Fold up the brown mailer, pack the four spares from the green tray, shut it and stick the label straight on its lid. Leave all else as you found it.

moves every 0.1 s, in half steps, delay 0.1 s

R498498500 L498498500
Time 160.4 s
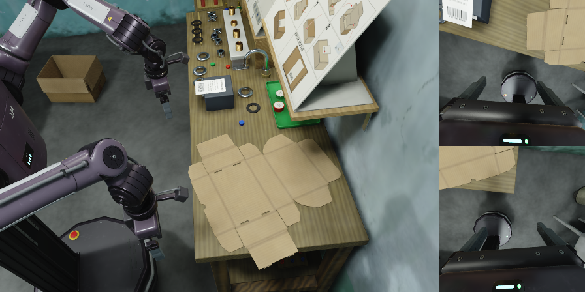C551 R449687336500600500526500403110e395593287 L443687449500600500526500403110e377601482

R498496500 L498496500
R496490500e504490504 L496490500e504492498
R496480500e504480504 L496480500e504482498
R496470500e506470503 L498470502e504472498
R498462500e506462505 L498462502e504466498
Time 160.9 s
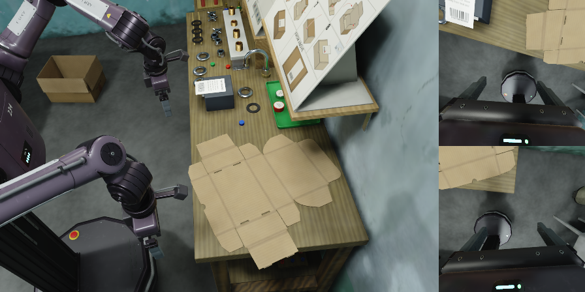C551 R449683336500600500526500403110e395589287 L443682449500600500526500403110e377597482

R498454500e505458506 L498456500e504460498
R498448500e503456506 L496450500e502458496
R498450502e503456506 L496450500e502458496
R496454502e503458506 L498454500e504460496
R496460500e504460504 L498460500e506464497
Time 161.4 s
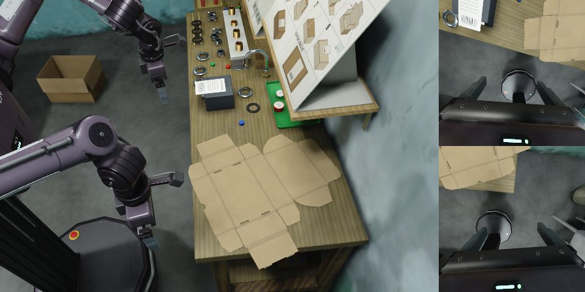C551 R449671336500600500526500403110e395579287 L443671449500600500526500403110e376587482

R498460500e506460503 L498462500e506462497
R498458500e506458505 L496460500e504460498
R498456500e505458506 L496458500e504460498
R496460500e505460506 L496458500e504462498
R496458502e505460506 L498458502e504462498
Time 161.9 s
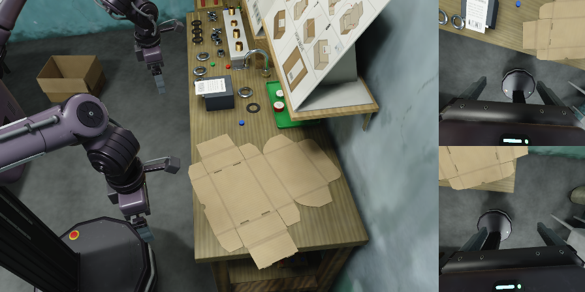C551 R449658336500600500526500403110e394565287 L443658449500600500526500403110e376574482

R498458502e506460505 L498460502e504462498
R498462500e506460503 L496462500e506462497
R496460500e506460503 L496460500e506462497
R496456500e505458506 L498458500e504460498
R498456500e505458506 L498458500e504460496
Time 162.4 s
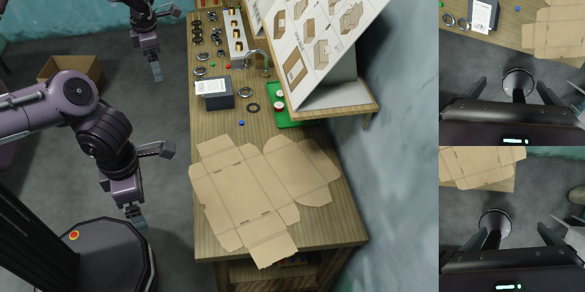C551 R449647336500600500526500403110e395554287 L443647449500600500526500403110e376562482

R498458500e505460506 L496458500e504462496
R496462500e506462505 L496462500e504464498
R496460500e506460505 L496460502e504464498
R496460502e506460505 L498460502e506462497
R498458502e506458505 L498460500e506462497
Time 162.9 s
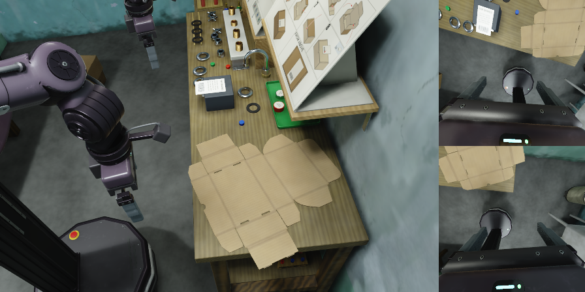C551 R449637336500600500526500403110e394545287 L443637449500600500526500403110e376554482

R498458500e505458506 L496458500e504460498
R498458500e505460506 L496458500e504460498
R496462500e506462503 L496462500e506464497
R496468500e508464503 L496470500e508466497
R496478500e510470505 L498478502e508474497
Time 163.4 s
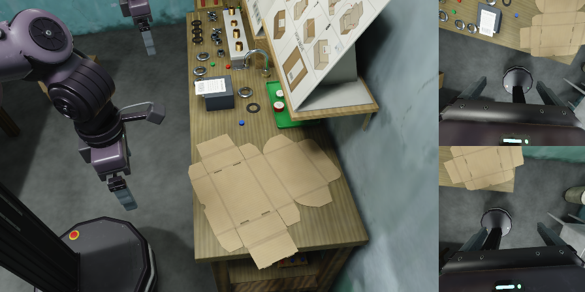C551 R449626336500600500526500403110e395532287 L443626449500600500526500403110e376541482

R498488500e508482505 L498488502e506486497
hold
hold
hold
hold
hold
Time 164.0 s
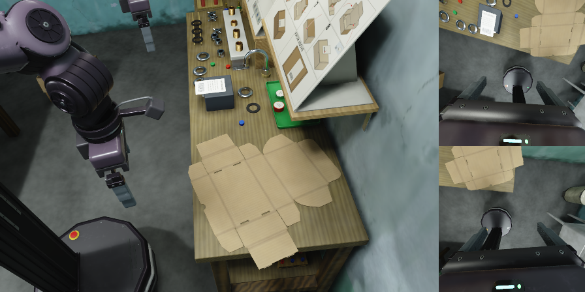C551 R449625336500600500526500403110e395530287 L443625449500600500526500403110e377539482

L498504500
L502514498498500498500
L506528495498502498500e517526507
R496498502 L507540491498502498500e523538508
L509552491496500496500e523546510
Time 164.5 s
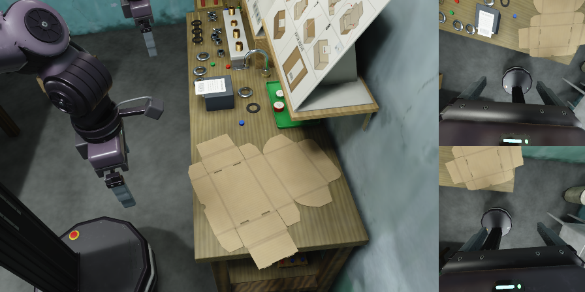C551 R449625336500600500526500403110e395530287 L444631448501600499525499403110e379544484

L511562489494500497500e523556514
L511570487494500497500e525566516
L509578487494498495500e523572516
L505586488494494495500e517578517
L501590490494492495500e513584515
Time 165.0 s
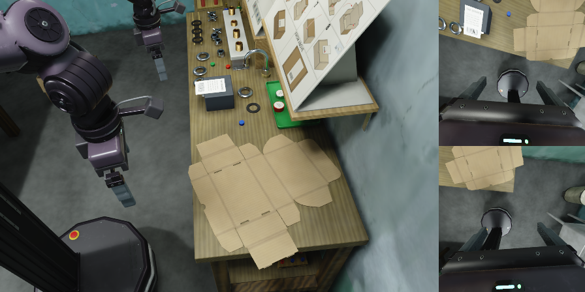C551 R449625336500600500526500403110e395530287 L448652444504600493527492404110e385562488

L497592492495490494500e507590515
L494594497495488494500e501586514
L486596499495488494500e495584512
L480592504498486496500e487586511
L477588508500484498500e485582507
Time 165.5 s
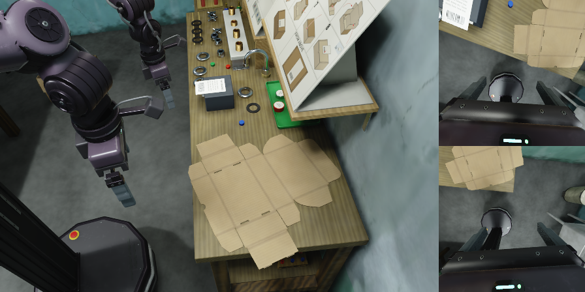C551 R449625336500600500526500403110e395530287 L446678443509599490537488408110e384585493

L473582512502484498500e480574506
L471576515504484498500e478564504
L469568515504486500500e478556502
L467558515504488502500e478552500
L471546515504488502500e480542500
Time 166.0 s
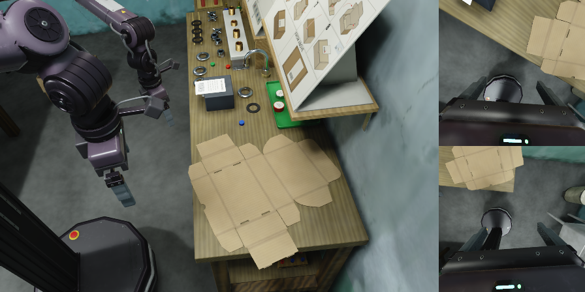C551 R449624336500600500526500403110e395530287 L438699447510599495550490414110e377603494

L477536512504490500500e486528499
L483524510502494500500e490520499
L488512505
hold
L498498500
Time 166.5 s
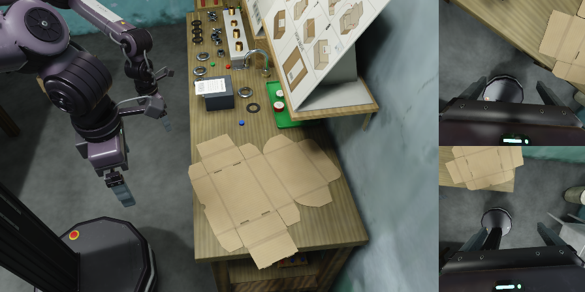C551 R449624336500600500526500403110e395530287 L435705449510599497554492417110e374607494

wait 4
L496496500
hold
hold
hold
B502500499
B508499496
B516497493
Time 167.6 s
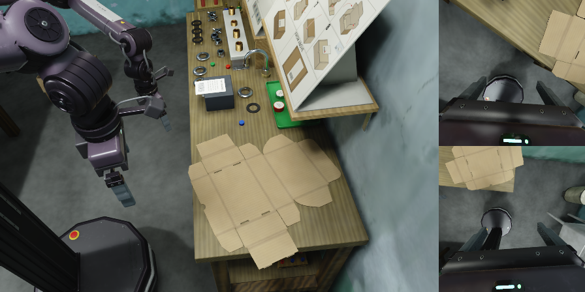C551 R449624336500600500526500403110e396530287 L435704449510599497554492416110e376607495

B524496489
B531495486
B537494483
B542494481
B544493480
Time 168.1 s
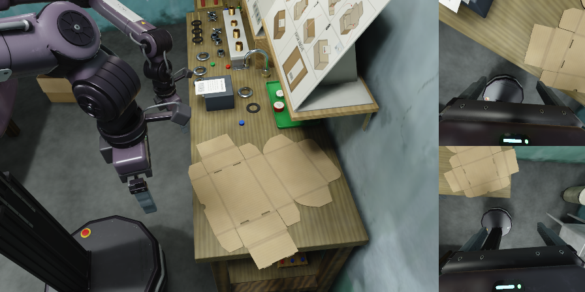C551 R463625332500600500521500402110e409530285 L455705445510599496550492414110e400607493

B545493480
B545493480
B544493480
B541493481
B538494483
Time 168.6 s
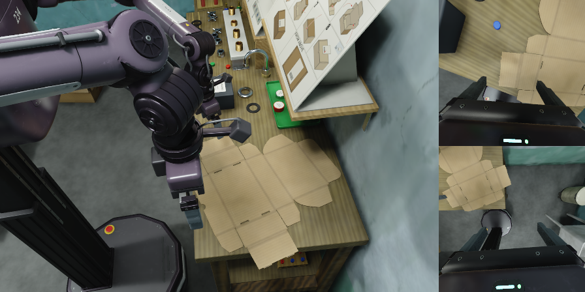C551 R484625324500600500513500401110e426530281 L485705437509599496543492410110e433607490

B532495485
B525496488
B518497491
B510499495
hold
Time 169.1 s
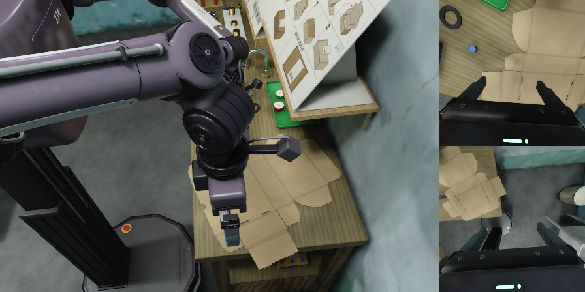C551 R496625317500600500508500400110e434530278 L502705431509599495539492408110e451607487

hold
hold
hold
hold
hold
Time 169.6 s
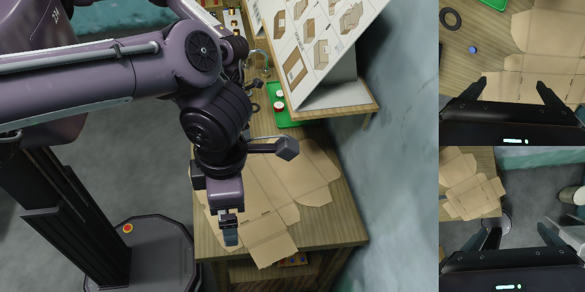C551 R495624318500600500508500400110e434530279 L501704431510599495539492408110e450607487

hold
hold
hold
hold
E506503
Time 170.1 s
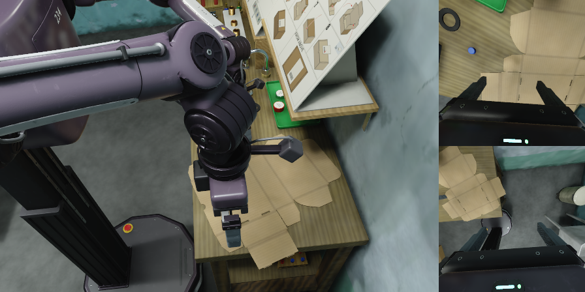C551 R496624318500600500508500400110e434530279 L502704431509599495539492408110e451607487

E526516
E553532
E573544
E571543
E549529
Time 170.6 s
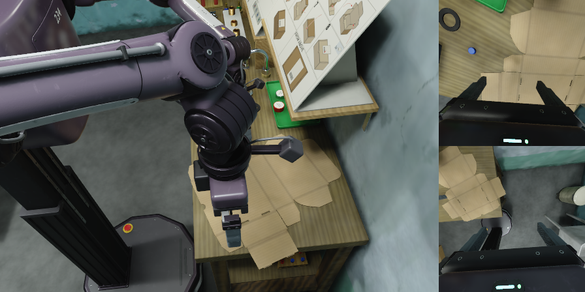C551 R496625318500600500508500400110e434530279 L502705431509599495539492408110e451607487

hold
hold
hold
hold
hold
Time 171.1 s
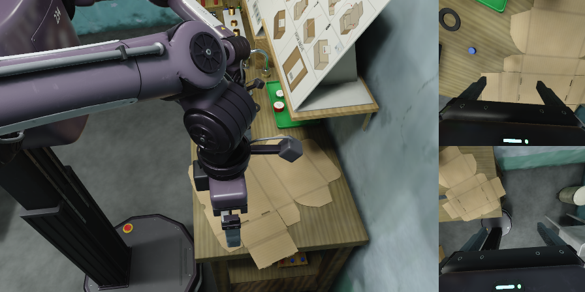C551 R496624318500600500508500400110e434530279 L502704431509599495539492408110e451607487

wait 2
R498498500
R503496494502502498500
R507494487504506496500
R512492479504510494500
R514492473507512493500
R517492465509516491500
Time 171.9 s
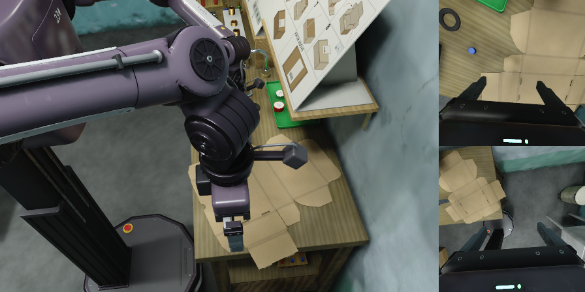C551 R498623314503600503503503400110e431533275 L502704431509599495539492408110e451607487

R520490460509518489500
R520492454511520489500
R522496450513522487500
R521502446515524487500
R519510445515526489500
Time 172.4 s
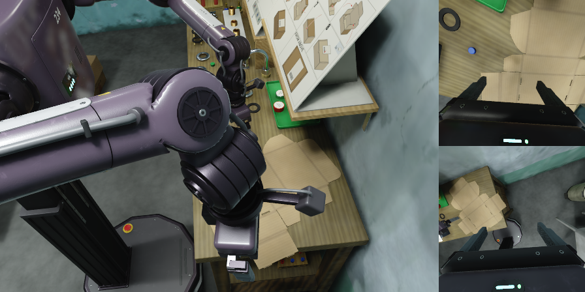C551 R504622303514598512487514402110e425540267 L502704431509599495539492408110e451607487

R517518447517526491500
R516528451519524492500e481574464
R514538459521524492500e483586466
R513548469521522494500e492586475
R513558483520520498500e502588482
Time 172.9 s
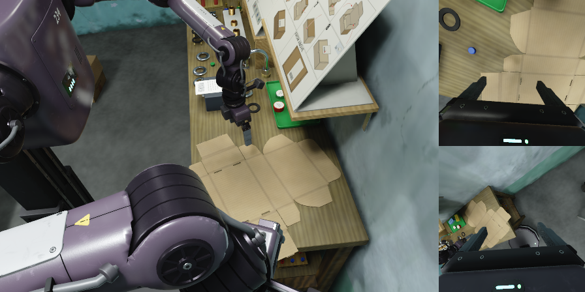C551 R510629289526593525466533412110e418560256 L502704431509599495539492408110e451607487

R514568499522518500500e509594489
R515576517522514502500e514598497
R517580538520508504500e528600506
R517584558520504506500
R523584578518498504500
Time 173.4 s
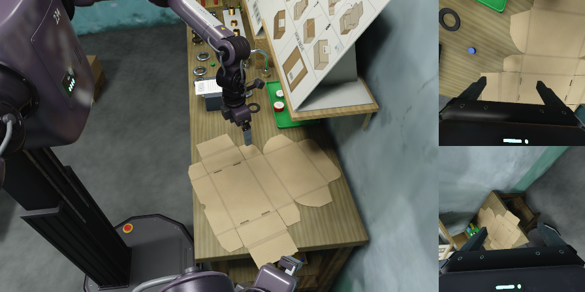C551 R515649290530587540454549426110e420585254 L502704431509599495539492408110e451607487

R522590592514494505500e555594537
R521592602509488507500e564578546
R519592610504480504500e572570554
R512594617500474502500e575562563
R508592617494470501500e576548569
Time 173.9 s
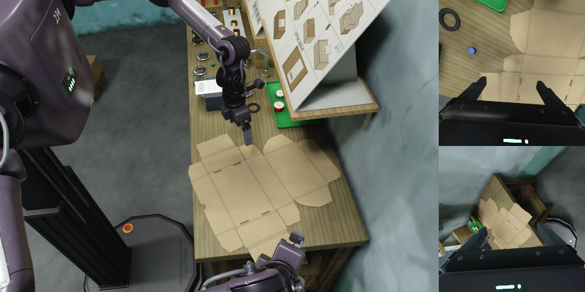C551 R523677319519583553459555427110e440612268 L502705431509599495539492408110e450607487

R503588611490466499500e576536573
R499580602486464497500e574526575
R498568592482464494500e570516576
R499556580479464492500e566506576
R502548566477464492500e560498577
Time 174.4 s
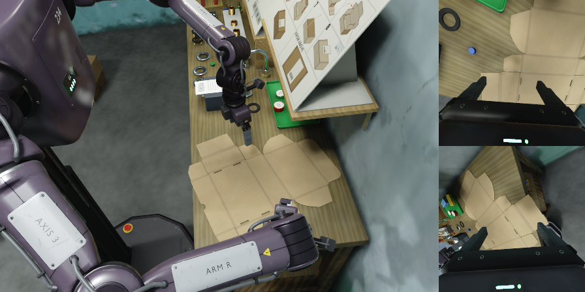C551 R524700348503589546488546412110e458618288 L502704431509599495539492408110e450607487

R505538555477464490500e554492575
R510528543477466488500e546488568
R515518531477470488500e541486566
R518512524479474488500e535484559
R519506518481476488500e528482553
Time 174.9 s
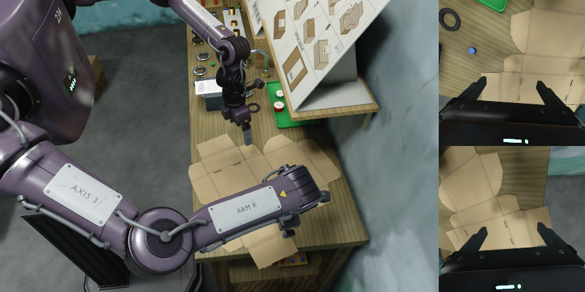C551 R527709360500596527519527405110e468616302 L502705431509599495539492408110e450607487

R517502511483480491500e522486548
R515498507487484491500e519488542
R512496505489486493500
R510496503492490495500
R504498500496496498500
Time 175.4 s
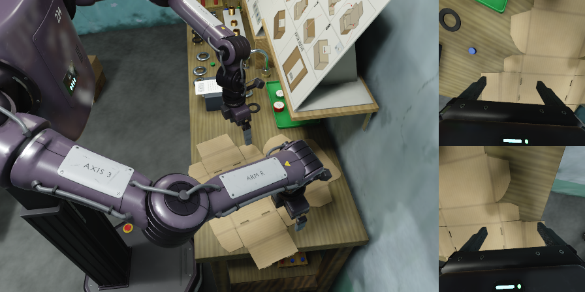C551 R533710364506599512539509408110e474612313 L502704431509599495539492408110e450607487

hold
R496498500500500498500
hold
hold
hold
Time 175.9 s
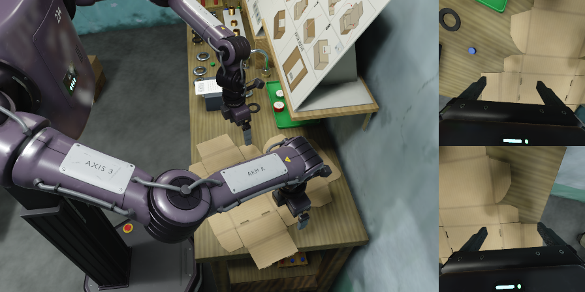C551 R533710364507599511540508409110e474612313 L502705431509599495539492408110e450607487

hold
R496496500
R494496497
hold
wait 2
R504516504500500500460 L508522503500500498460
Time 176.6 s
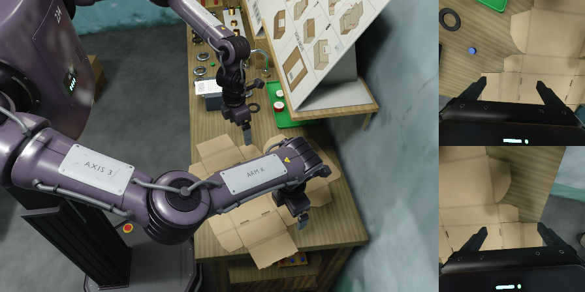C551 R533709363507599511540508409110e474612312 L502704431509599495539492408110e450607487

R511536507500500500460 L517548508502500496460
R511552507500500500460 L519568508502500496460
R510558505 L517576508503500494500
R504554502500500500460 L508572505502500496460
R496548500500500500468 L502558500500500498468
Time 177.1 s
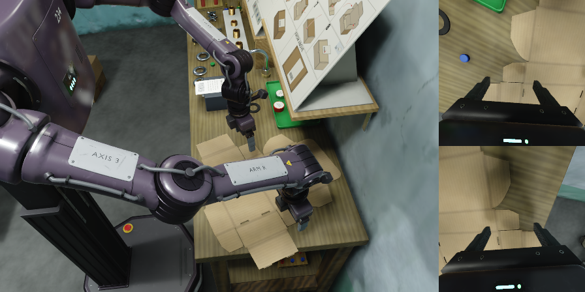C551 R536721365506599512540508409087e474616325 L506719433512599497538492408087e451613482

R492538497e487510585 L498540498e508516477
R494522497e487506563 L496526500
Re489506539 L500512500
hold
hold
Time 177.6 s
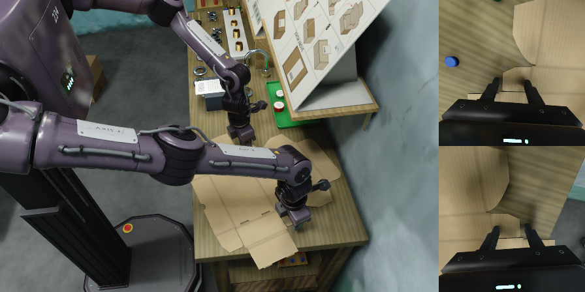C551 R536729365506599511540508409055e470618343 L507728433513599497538492408055e452617477

R496504502 L504506494
R495504510 L509504491
R492504517e503498492 L511504483
R488502523e508496483 L514502477
R488502519504498500500e505498486 L510502481
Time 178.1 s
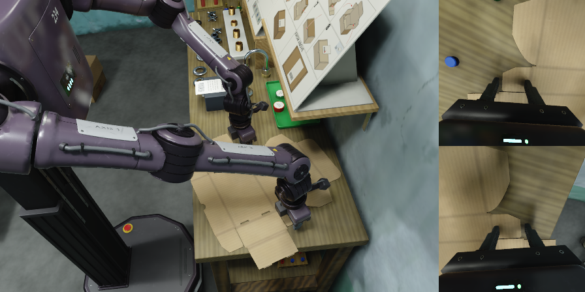C551 R536729367507599510540506408055e471618342 L507729432511599499539495408056e454618474

R489500511e503498490 L507500485
R489494509e505496484 L503494486
R487488509e509494471 L505488486
R482490504504504502500e507492460 L507486487494506497500
R472492498504512500500e506496448 L511488485496514498500
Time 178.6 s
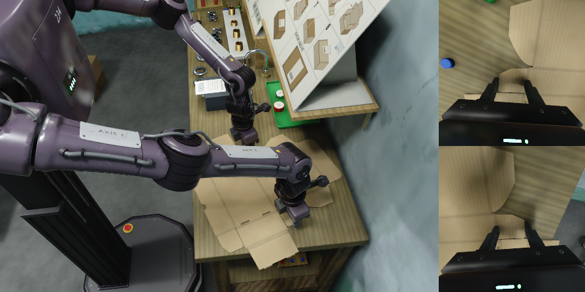C551 R536728368507599509539506408056e474616335 L509728431512599499538494408056e454617474

R461494491504520500500e500502434 L517492483496520498500
R455494486504524502500e494506431 L524494480496526498500
R453496486504526502500e491508437 L526494478496528498500
R457496488504526500500 L524494478496528498500
R462496495504522500500 L520494480496524498500
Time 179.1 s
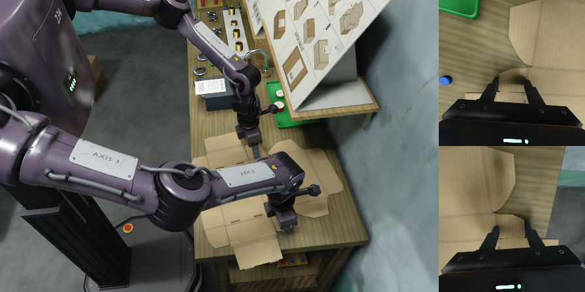C551 R527728362509599508519506402056e472617315 L514728430511599496518494402056e458616470

R470496499504516500500 L514496481496516500500
R483494507 L505496484496510500500
R491494509
R495494510504500500500 L499496486
hold
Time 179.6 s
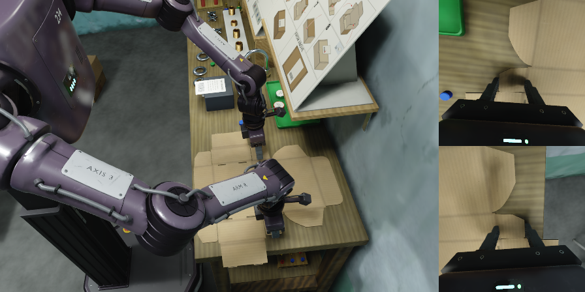C551 R522728360510599507510506401056e471617311 L517727429511599495508494400056e459615468

R497492512 L499494486
R495484514500500500500 L499486484500500500500
R495474516494502499500 L500474480506500501500
R499468510484504499500 L499470486514498501500
R499468512480502498500 L499470484518498502500
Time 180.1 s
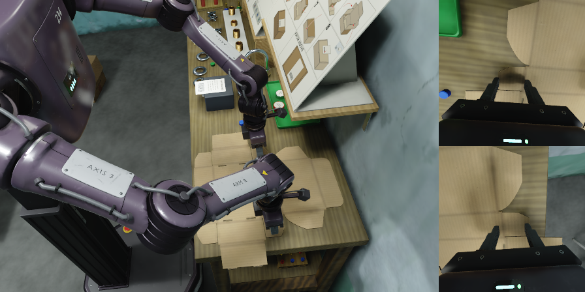C551 R522724362510599503508502400055e472616313 L517724426510599499508498400055e461614465

R496472518480502498500 L498474482520498502500
R497476514484502499500 L497476486516498501500
R499484486504500500500 L497486514496500500500
R500494458524498502500 L492494542478502498500
R499498464520498502500 L491498535480502498500
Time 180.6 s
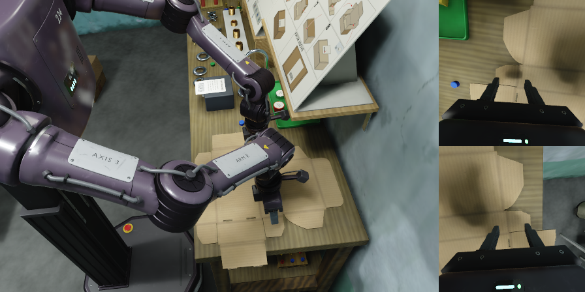C551 R522719364511599493507493401055e474614317 L518719424510599508509507401055e463612462

R497496488 L495496512
R498498500
L500500502
hold
hold
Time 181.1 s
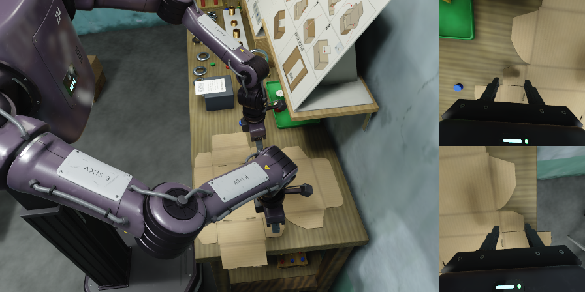C551 R522719359510600502508501400055e472614308 L517719429510599499508498400055e460611470

R497516492504500498500 L496516500496502500500e503504488
R497534486508500499500 L498534502494502499500
R497538486508500501500 L500536500492502497500
R497530490508500501500 L500530498492502497500
R496524496 L498524500
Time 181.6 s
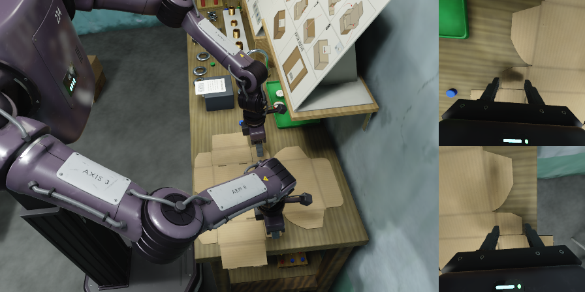C551 R523726357510599507508506401055e470617307 L517726429511599494506494400055e459615469

R498518502 L496518496498500500500
R497510514 L497510488
R496504520 L500504482
R496504522 L500504478
R497504516e505498514
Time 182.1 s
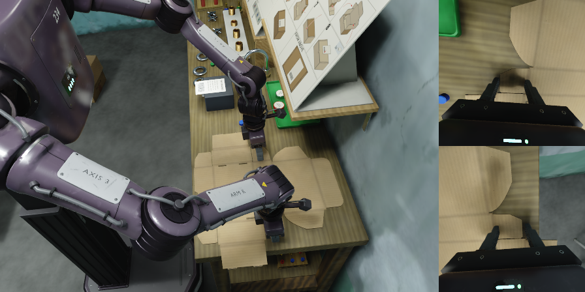C551 R522729358510599507508506401056e470618310 L517729427511599494507494400055e459616465

R497502516 L499502486
hold
hold
R495494514 L499494486
R495486514 L499486484
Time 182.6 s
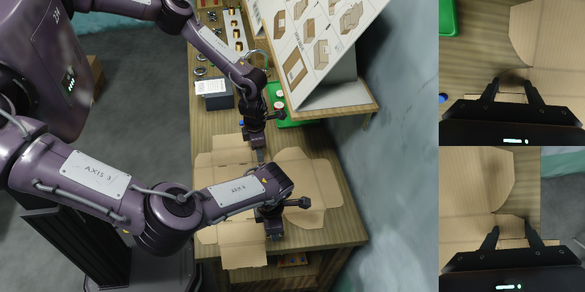C551 R522729358510599506508505400056e470618310 L517729427511599496507495400056e459616465

R496476518498500500500 L500476482502500500500
R494470522492500499500 L498470480508500501500
R494468526488500499500 L496468474512500499500
R493468530486502499500 L499468470514500499500
R495470534488502499500 L499472466512498501500
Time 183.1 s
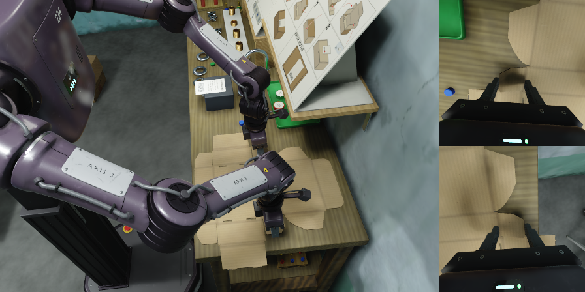C551 R522723360510599496507495400056e473615314 L518723425511599506507505400056e462613461

R495478530492500499500 L499478470508498501500
R496490500510498501500 L496488500490502499500e500490518
R499498470526498502500 L493498530474502500500
R499498468522498502500 L495500532478502498500
R497494488 L495496512
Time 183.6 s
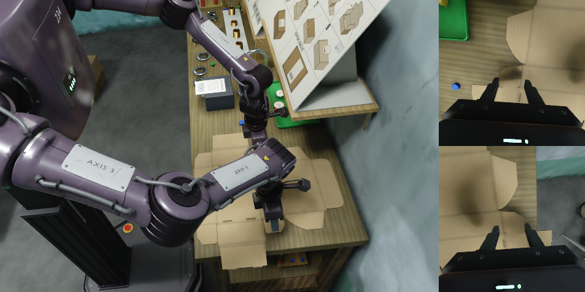C551 R522719358510600500507499400055e472613307 L518719427510599502507501400055e461611468

L496496502498500500500
hold
hold
R499524494510500501500 L498524502496500500500
R497544492520500500500 L496546502492502499500
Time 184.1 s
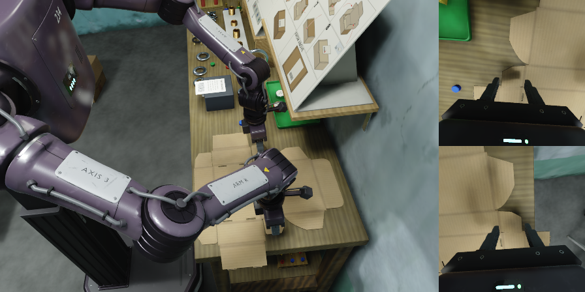C551 R522719358510599502508502400055e472613307 L518719427511599499507499400055e461611469

R496538500522498500500 L496540496494502499500
R497516514522498502500 L499522486496500500500
R496488520520498502500 L499510490
R494466526518498502469 L496502496498500500500
R492454542512498499500e507486493
